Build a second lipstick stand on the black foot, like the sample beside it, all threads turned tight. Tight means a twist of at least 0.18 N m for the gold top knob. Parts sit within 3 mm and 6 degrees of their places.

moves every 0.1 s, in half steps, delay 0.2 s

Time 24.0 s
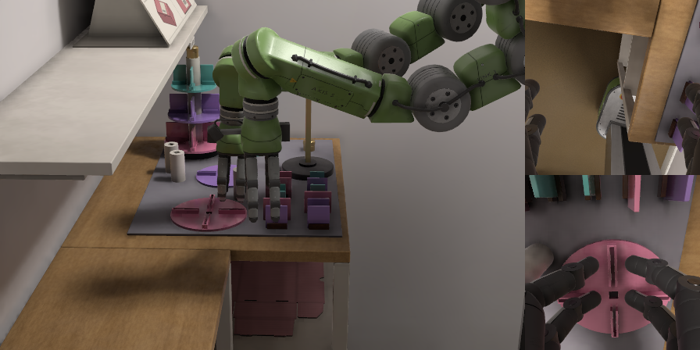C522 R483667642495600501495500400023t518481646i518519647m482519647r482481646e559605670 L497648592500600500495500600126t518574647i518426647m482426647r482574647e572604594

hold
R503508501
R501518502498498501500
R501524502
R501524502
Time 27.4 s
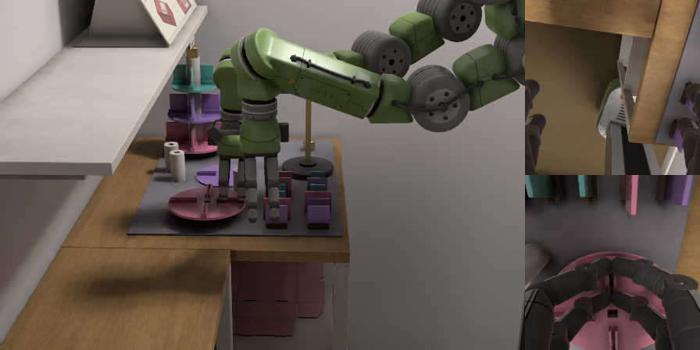C522 R483664641494600500499500400000t518494644i518506644m482506645r482491645e559604669 L497648592500600500495500600126t518574647i518426647m482426647r482574647e572604594

R557444570
R575462592500500500500
R583476599500504500500
R582488595
R574494584502504499500
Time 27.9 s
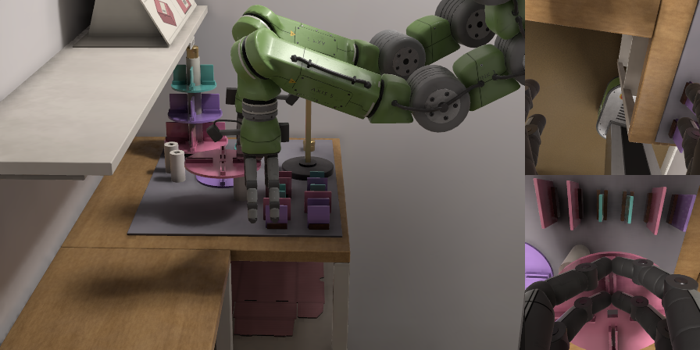C522 R493649653492600499503499400000t518494644i518506644m482506645r482491645e569607676 L497648592500600500495500600126t518574647i518426647m482426647r482574647e572604594

R557496565
R541498546e539496519 Le498502501
R522500525501502497500
hold
hold
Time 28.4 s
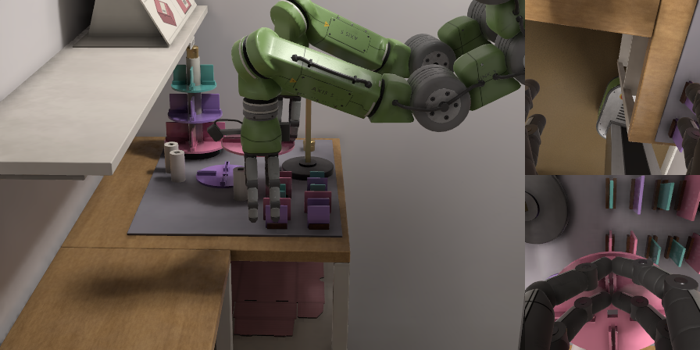C522 R510647673492600499501499400000t518494644i518506644m482506645r482491645e587610686 L497648592500600500495500600126t518574647i518426647m482426647r482574647e572605594

R501498502
hold
R503490501501500502500 L503490501
R503474501e502476499 L503476501e500474500
R503458501e500458500 L503460501e500456500
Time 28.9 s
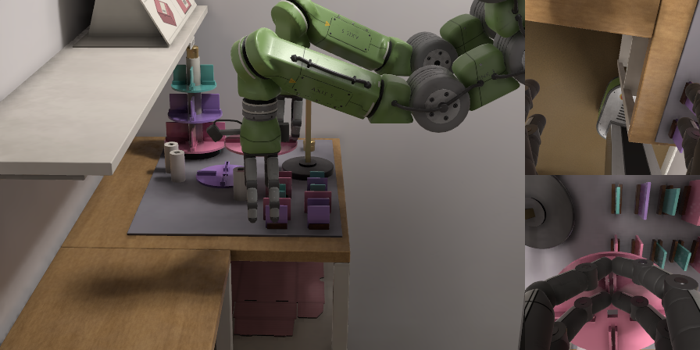C522 R510648674493600500500500400000t518494644i518506644m482506645r482491645e587610686 L497648592500600500495500600126t518574647i518426647m482426647r482574647e572605594

R503446501e500448500 L503446501e498446501
R503442501e498446501 L503440501e497446499
R503442501e498446501 L503440501e497448499
R503446501e498450501 L503448501e497450499
R503450501e498452501 L502452499e497452499
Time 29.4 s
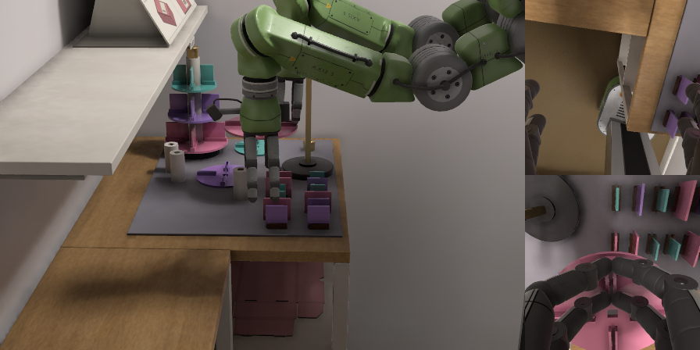C522 R510635674493600500500500400000t518494644i518506644m482506645r482491645e587597686 L497636592500600500495500600126t518574647i518426647m482426647r482574647e572591594

R503452501e498454501 L502454499e498454501
R503460501e500460500 L503460501e500460500
R503476501e500472500 L503476501e500472500
hold
hold
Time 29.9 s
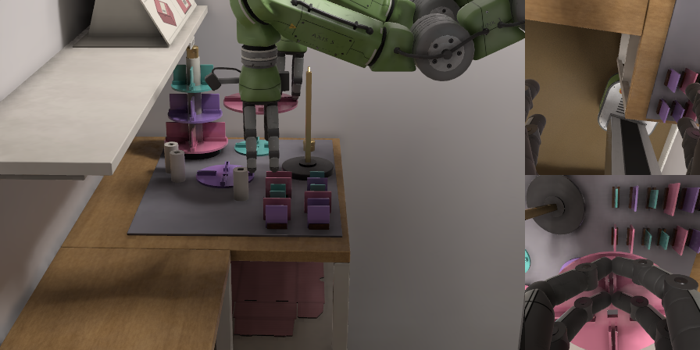C522 R510624674493600500500500400000t518494644i518506644m482506645r482491645e587588686 L497625592500600500495500600126t518574647i518426647m482426647r482574647e572582594

hold
R502496499
hold
R507490505
R518476513499500503500
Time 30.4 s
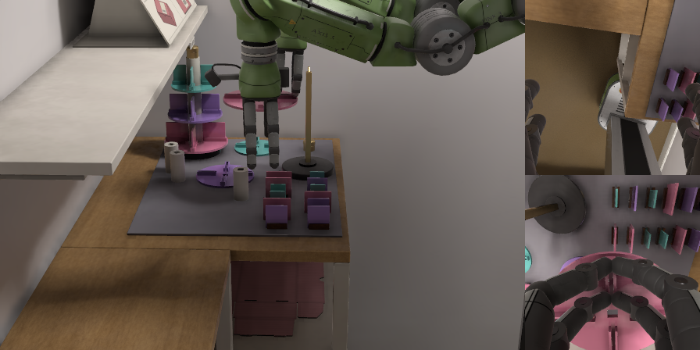C522 R510624674493600500500500400000t518494644i518506644m482506645r482491645e587586686 L497624592500600500495500600126t518574647i518426647m482426647r482574647e572580594

R534458528499498503500
R550440542500498504500
R563434558500498504500
R575442574500496504500
R576464585501496502500
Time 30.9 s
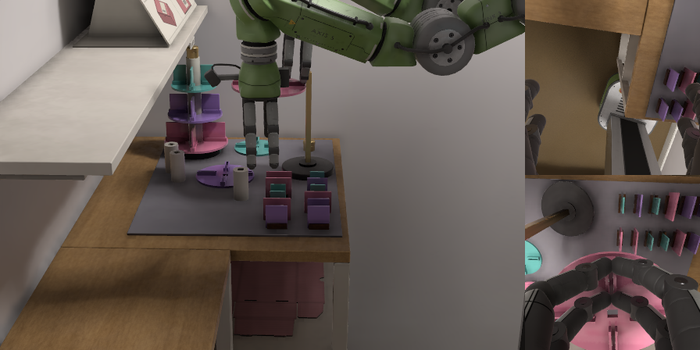C522 R516616679491600499501499400000t518494644i518506644m482506645r482491645e593583688 L497624592500600500495500600126t518574647i518426647m482426647r482574647e572580594

R572490589502496499500
R558510580
R545516562501498497500
R529514539501498497500
R513506518 L502498499
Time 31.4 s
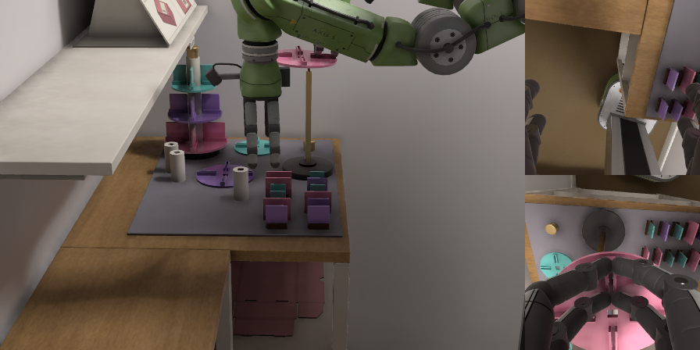C522 R534609699489599499504499400000t518494644i518506644m482506645r482491645e610579691 L497624592500600500495500600126t518574647i518426647m482426647r482574647e572580594

hold
R503498501502500499500
hold
hold
R503504496501498497500
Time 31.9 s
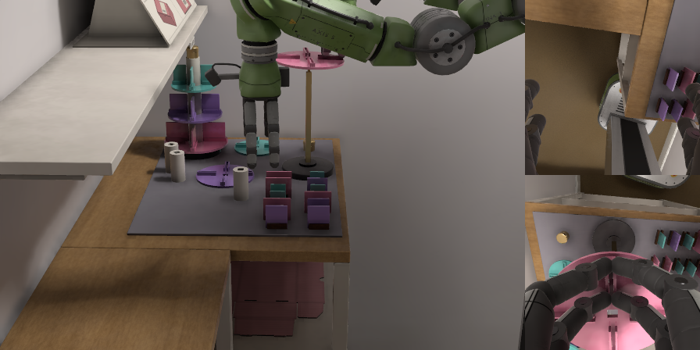C522 R537611705490600499505500400000t518494644i518506644m482506645r482491645e613579691 L497624592500600500495500600126t518574647i518426647m482426647r482574647e572580594

R503510496502496495500
R503516496502496495500
R501520497503498496500
R503522496501498497500
R502520499
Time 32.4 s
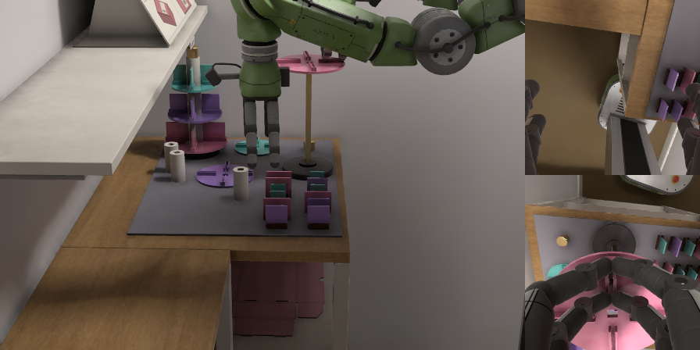C522 R537614704494600500507501400000t518494644i518506644m482506645r482491645e612580691 L497624592500600500495500600126t518574647i518426647m482426647r482574647e572580594

R503512501
hold
hold
hold
R503518501
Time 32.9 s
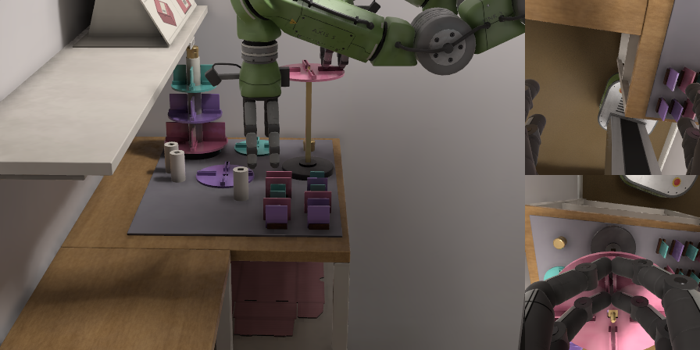C522 R537617704495600500508501400000t518493644i518506644m482506645r482491645e612581691 L497624592500600500495500600126t518574647i518426647m482426647r482574647e572580594

R503536501
R503560501503502501500
R504576500
R504586500504502500500e514538497 Le500498500
R503590501
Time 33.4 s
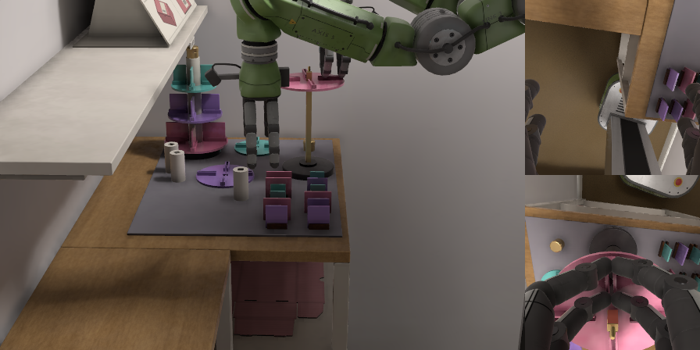C522 R537624704495600501508501400000t518493644i518506644m482506645r482491645e613586691 L497624592500600500495500600126t518574647i518426647m482426647r482574647e572580594

R503592501
R503592501501500502500
R503590501
R503590501
R503582501
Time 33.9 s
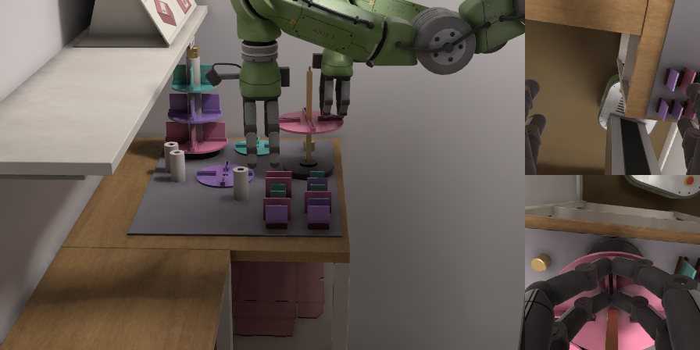C522 R537648704495600503507503400000t518493644i518506644m482506645r482491645e616596690 L497624592500600500495500600126t518574647i518426647m482426647r482574647e572580594

R503570501
R503546501
R504524500
R503508501
hold
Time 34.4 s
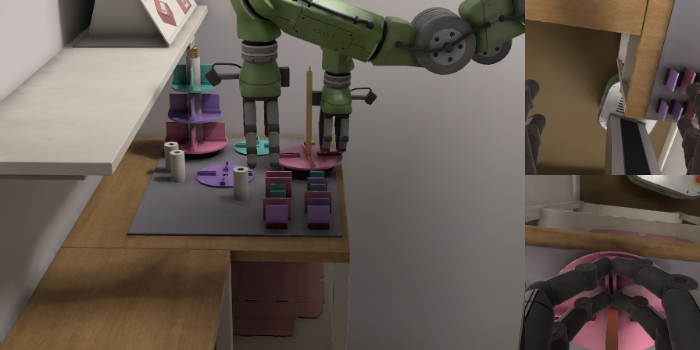C522 R537668704495600503507503400000t518493644i518506644m482506645r482491645e617601690 L497624592500600500495500600126t518574647i518426647m482426647r482574647e572580594

hold
R502500499i500470480r500534477
Rt500513493i500479487m500477485r500525485
Rt500499500i500497498m500496497r500506496
Rt500489503i500511503m500512502r500492501
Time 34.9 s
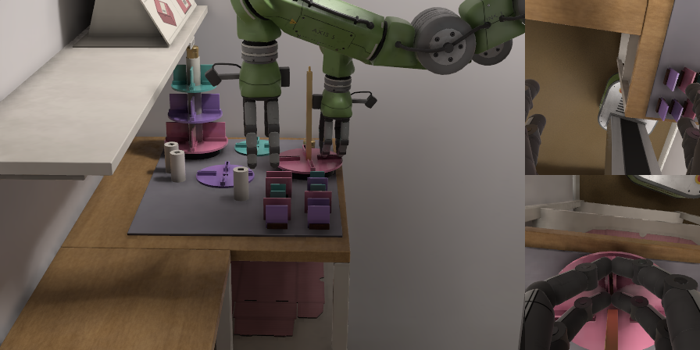C522 R537669704495600503507504400000t518494644i518506644m482506645r482491645e617601690 L497624592500600500495500600126t518574647i518426647m482426647r482574647e572580594

Rt500486503i500514503m500515502r500489501
Rm500515502r500488502
Rt500495501i500507501m500507501r500493501
Rr500498500
Rt500501500m500499500
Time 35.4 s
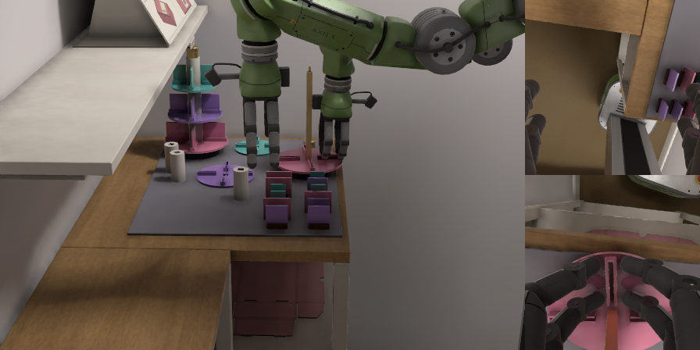C522 R537669704495600503507504400022t518480647i518518647m482519646r482481646e617601690 L497624592500600500495500600126t518574647i518426647m482426647r482574647e572580594

Rm500499500
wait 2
R503484501t500504500i500496500m500496500r500504501
R504468498
R505464488500502500500t500501500i500498500m500498500r500501500
R510470475500504500500t500506498i500492497m500492497r500507497
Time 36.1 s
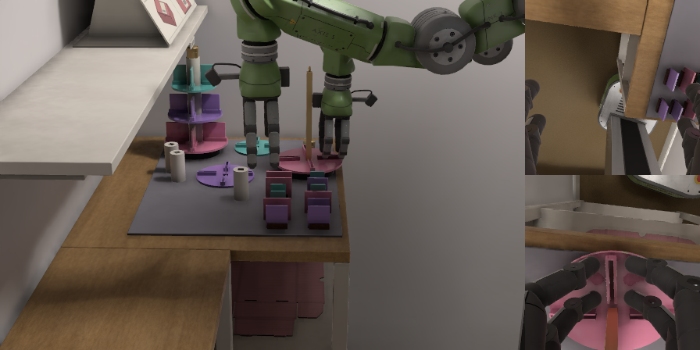C522 R538666704494600503507504400017t518484647i518517647m482517647r482483647e617601690 L497624592500600500495500600126t518574647i518426647m482426647r482574647e572580594

R509474455498506501500t500501500i500499500m500499500r500501500
R502476436497508504500
R482480420497510504500t500498501
R456484412497510504500
R423490418497510504500
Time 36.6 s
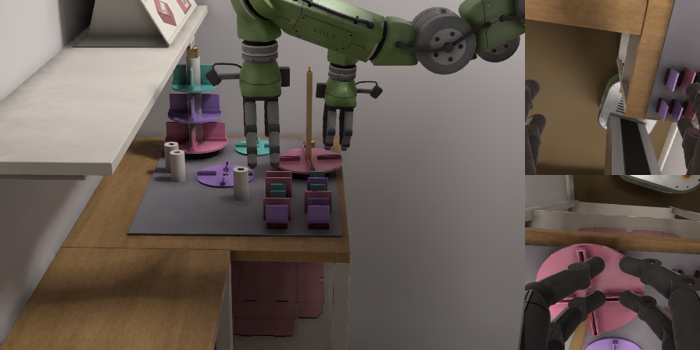C522 R537659691493600503501503400013t518485647i518515646m482514646r482485647e619600691 L497624592500600500495500600126t518574647i518426647m482426647r482574647e572580594

R401496429497508504500
R395504443496506502500
R403510455496504502500
R428518469
R455524482497500504500
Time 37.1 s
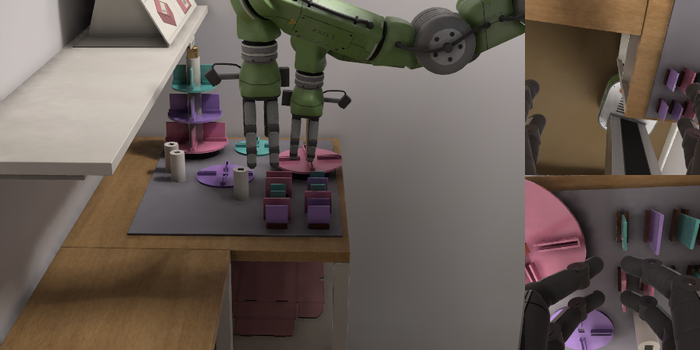C522 R514660673492600502494501400014t518485647i518515647m482515647r482484647e595600687 L497624592500600500495500600126t518574647i518426647m482426647r482574647e572580594

R481518494
hold
hold
hold
hold
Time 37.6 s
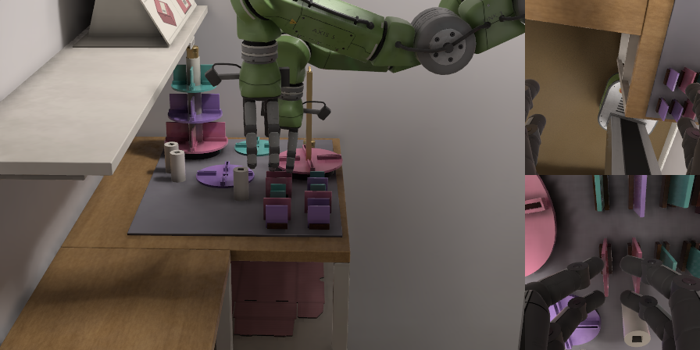C522 R508663670490600501494500400014t518485647i518515647m482515647r482484647e589600685 L497624592500600500495500600126t518574647i518426647m482426647r482574647e572580594

hold
R498500501
hold
hold
hold
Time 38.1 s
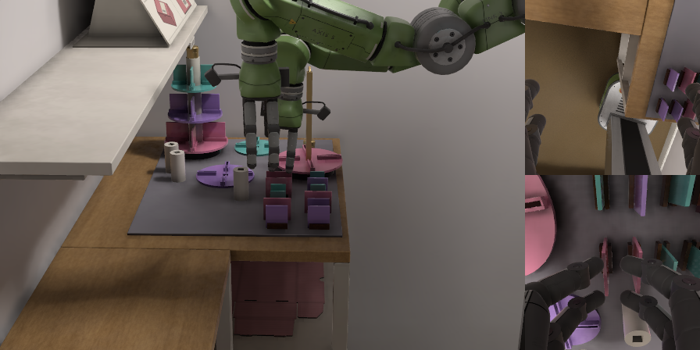C522 R507663670490600501494500400014t518485647i518515647m482515647r482484647e589600685 L497624592500600500495500600126t518574647i518426647m482426647r482574647e572580594

R506504508500498500500
R509508513500496500500
R508514512
R504518504
R503520501
R500516500
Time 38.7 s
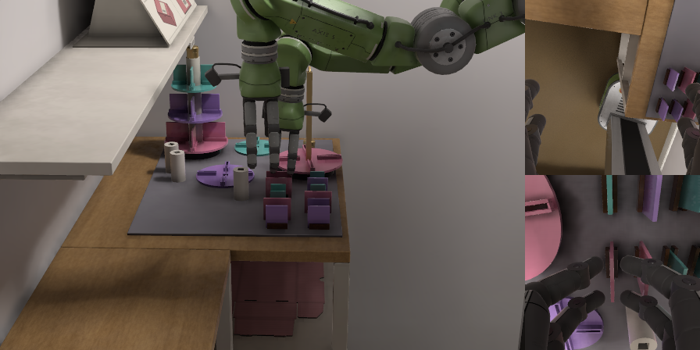C522 R508666672490600501496500400014t518485647i518515647m482515647r482484647e590601686 L497624592500600500495500600126t518574647i518426647m482426647r482574647e572580594

hold
hold
Rt500503500i500497500m500497500r500504500
R503500501t500505500i500495500m500495500r500506500
Rt500505500
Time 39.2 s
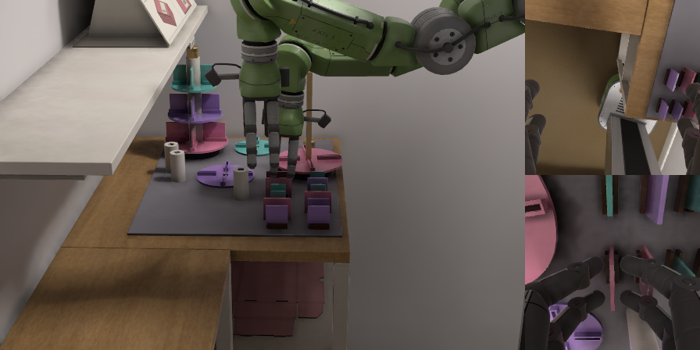C522 R508668672490600501496500400014t518485647i518515647m482515647r482484647e590601686 L497624592500600500495500600126t518574647i518426647m482426647r482574647e572580594

Rt500505500i500495500m500495500r500506500
R503498501t500505500i500495500m500495500r500506500
Rt500505500i500495500m500495500r500506500
Rt500503499i500496499m500497499r500504498
Rt500507496i500489494m500489494r500511494
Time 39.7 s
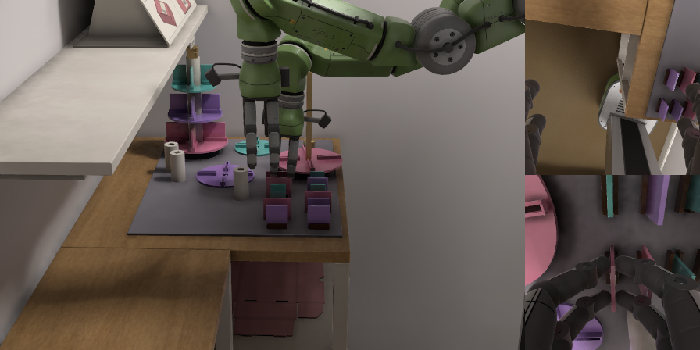C522 R508668672490600501496500400001t518492648i518509648m482509648r482492648e590601686 L497624592500600500495500600126t518574647i518426647m482426647r482574647e572580594

Rt500512493i500482490m500482490r500518490
Rt500514492i500480489m500480489r500520489
Rt500513493i500481490m500481490
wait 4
R502498499
hold
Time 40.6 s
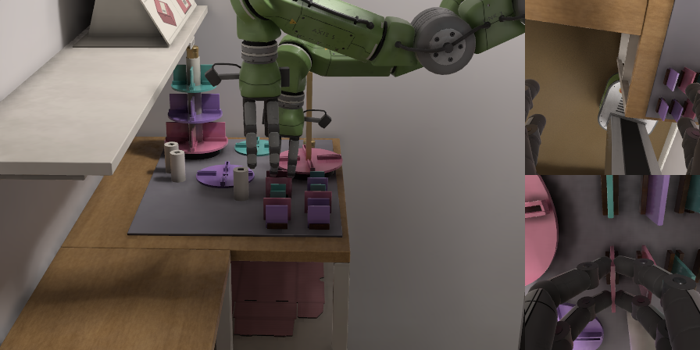C522 R508668672490600501496500400000t518493646i518508646m482508646r482493646e590601686 L497624592500600500495500600126t518574647i518426647m482426647r482574647e572580594

hold
R503498501
hold
R503496501
R502488499
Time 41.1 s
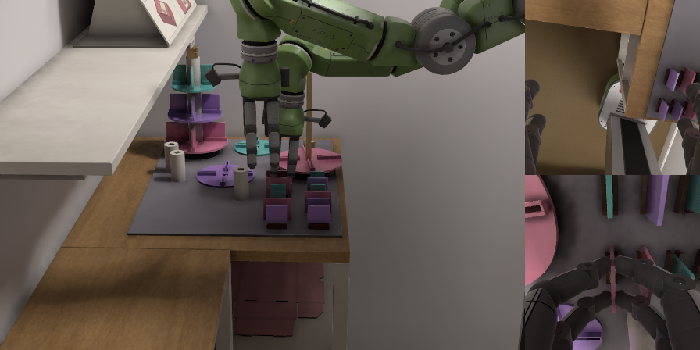C522 R508668672490600501496500400000t518493646i518508646m482508646r482493646e590601686 L497624592500600500495500600126t518574647i518426647m482426647r482574647e572580594

R503478501
R504470503498504501500
R505468506498510501500
R511466512500526500500
R519468520500544500500
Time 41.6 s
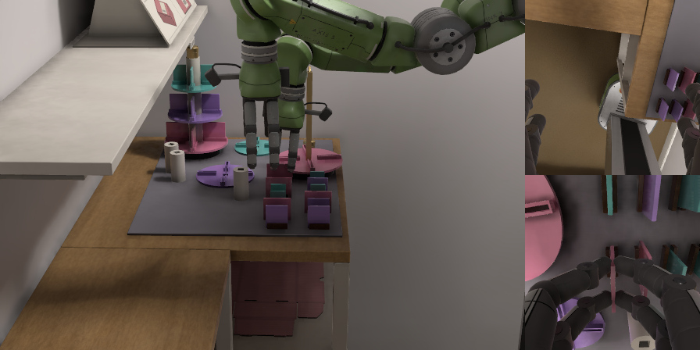C522 R509663673490599500493499400000t518493646i518508646m482508646r482493646e591600686 L497624592500600500495500600126t518574647i518426647m482426647r482574647e572580594

R524472521498562501500
R530478520498574501500
R533484517500578500500
R533490517500578500500
R535494520498580501500
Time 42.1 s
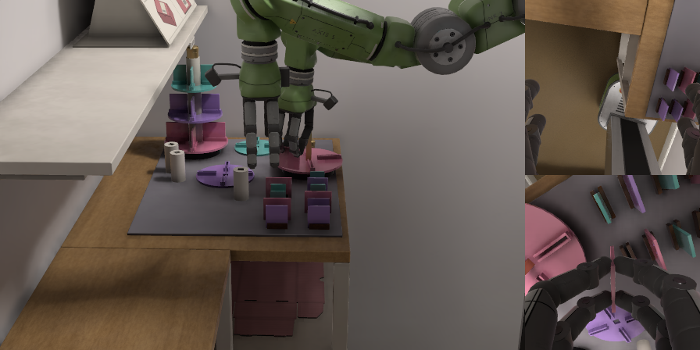C522 R514656677490599504447498415000t518493646i518508646m482508646r482493646e595601687 L497624592500600500495500600126t518574647i518426647m482426647r482574647e572580594

R536496527498580501500
R535498534499574498500
R531500540497566499500
R525504541498552501500
R517508534498536501500
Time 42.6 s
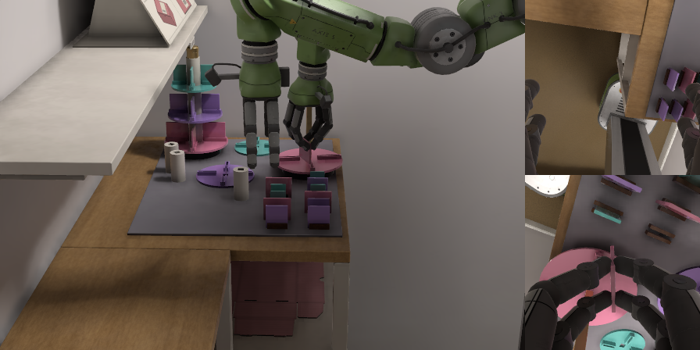C522 R523655685495600508403497474000t518493646i518508646m482508646r482493646e603603689 L497624592500600500495500600126t518574647i518426647m482426647r482574647e572580594

R510508520500518500500
R504502507
hold
hold
R501506502501500497500
R499514503502500495500
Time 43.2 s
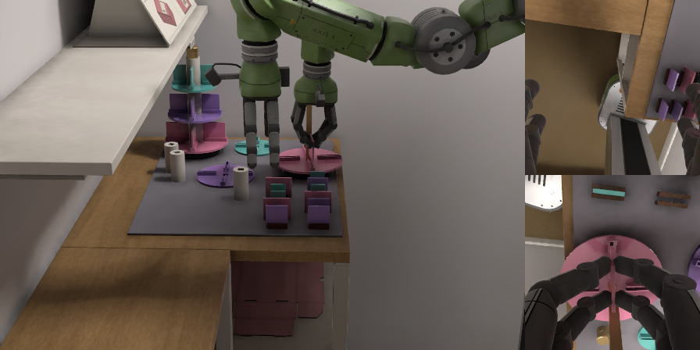C522 R525656690496600509400497491000t518493646i518508646m482508646r482493646e604603690 L497624592500600500495500600126t518574647i518426647m482426647r482574647e572580594

R499518503e490494498
R501516502
hold
R503502501
hold
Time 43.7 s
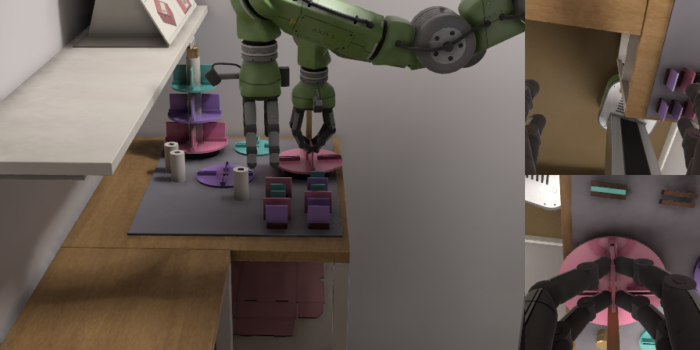C522 R525660691499600509400500491000t518493646i518508646m482508646r482493646e603602690 L497624592500600500495500600126t518574647i518426647m482426647r482574647e572579594

hold
R501504497
R501508497
R503508496
R504506498t500509496i500485493m500486493r500514493
R502502499t500503499i500495498m500495498r500505498
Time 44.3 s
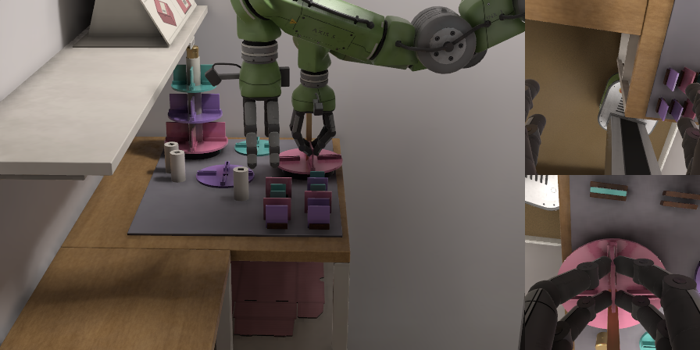C522 R525661690499600510400499491000t518493646i518508646m482508646r482493646e603603690 L497624592500600500495500600126t518574647i518426647m482426647r482574647e572580594

Rt500499500i500501500m500501500r500499500
Rt500499500i500501500m500501500r500499500
Rt500498500i500502500m500502500r500498500
Rt500498500i500502500m500502500r500498500
Rt500494500i500505500m500506500r500494500
